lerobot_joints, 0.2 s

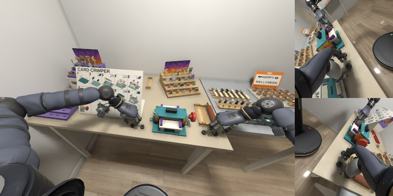R joints 52 58 -48 91 106 -86 -70, 488 -282 40, 0 0 -100, -11 99 0, 36, tips 15 22 124, 24 72 125, 6 72 125, -10 40 67, -21 39 60. L joints 80 66 -91 117 106 -53 -42, 424 188 40, 0 0 -100, -11 99 0, 37, tips 15 -21 125, 24 -73 125, 6 -72 126, -10 -40 66, -22 -39 60. Torso joints 654. Base. Camera 131 20 522, 72 18 -67, 25 -97 0
{"right_j1.pos": 51.7, "right_j2.pos": 57.5, "right_j3.pos": -47.9, "right_j4.pos": 91.0, "right_j5.pos": 105.5, "right_j6.pos": -85.9, "right_j7.pos": -70.1, "right_grip.pos": 37, "right_thumb_x.pos": 15.0, "right_thumb_y.pos": 21.6, "right_thumb_z.pos": 124.4, "right_index_x.pos": 23.7, "right_index_y.pos": 72.3, "right_index_z.pos": 125.2, "right_middle_x.pos": 6.2, "right_middle_y.pos": 72.1, "right_middle_z.pos": 125.3, "right_ring_x.pos": -9.7, "right_ring_y.pos": 40.3, "right_ring_z.pos": 66.5, "right_little_x.pos": -21.4, "right_little_y.pos": 39.4, "right_little_z.pos": 59.8, "left_j1.pos": 79.7, "left_j2.pos": 66.4, "left_j3.pos": -90.8, "left_j4.pos": 116.7, "left_j5.pos": 105.7, "left_j6.pos": -52.9, "left_j7.pos": -42.3, "left_grip.pos": 38, "left_thumb_x.pos": 15.0, "left_thumb_y.pos": -20.8, "left_thumb_z.pos": 124.6, "left_index_x.pos": 24.1, "left_index_y.pos": -72.7, "left_index_z.pos": 125.3, "left_middle_x.pos": 6.2, "left_middle_y.pos": -72.2, "left_middle_z.pos": 125.6, "left_ring_x.pos": -9.7, "left_ring_y.pos": -40.2, "left_ring_z.pos": 65.7, "left_little_x.pos": -21.6, "left_little_y.pos": -38.7, "left_little_z.pos": 59.7, "t1.pos": 653.8, "forward.pos": 0.0, "left.pos": 0.0, "turn_left.pos": 0.0}

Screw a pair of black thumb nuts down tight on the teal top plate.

{"right_j1.pos": 51.3, "right_j2.pos": 57.3, "right_j3.pos": -48.0, "right_j4.pos": 90.8, "right_j5.pos": 105.3, "right_j6.pos": -85.5, "right_j7.pos": -70.4, "right_grip.pos": 37, "right_thumb_x.pos": 14.9, "right_thumb_y.pos": 21.5, "right_thumb_z.pos": 124.4, "right_index_x.pos": 23.8, "right_index_y.pos": 72.1, "right_index_z.pos": 125.3, "right_middle_x.pos": 6.1, "right_middle_y.pos": 71.8, "right_middle_z.pos": 125.3, "right_ring_x.pos": -9.7, "right_ring_y.pos": 40.3, "right_ring_z.pos": 66.7, "right_little_x.pos": -21.2, "right_little_y.pos": 39.5, "right_little_z.pos": 59.9, "left_j1.pos": 79.2, "left_j2.pos": 66.2, "left_j3.pos": -90.9, "left_j4.pos": 116.6, "left_j5.pos": 105.3, "left_j6.pos": -52.5, "left_j7.pos": -42.4, "left_grip.pos": 38, "left_thumb_x.pos": 14.9, "left_thumb_y.pos": -20.9, "left_thumb_z.pos": 124.6, "left_index_x.pos": 24.1, "left_index_y.pos": -72.8, "left_index_z.pos": 125.3, "left_middle_x.pos": 6.2, "left_middle_y.pos": -72.3, "left_middle_z.pos": 125.5, "left_ring_x.pos": -9.7, "left_ring_y.pos": -40.2, "left_ring_z.pos": 65.4, "left_little_x.pos": -21.4, "left_little_y.pos": -38.6, "left_little_z.pos": 59.7, "t1.pos": 653.7, "forward.pos": 0.1, "left.pos": 0.0, "turn_left.pos": 0.0}
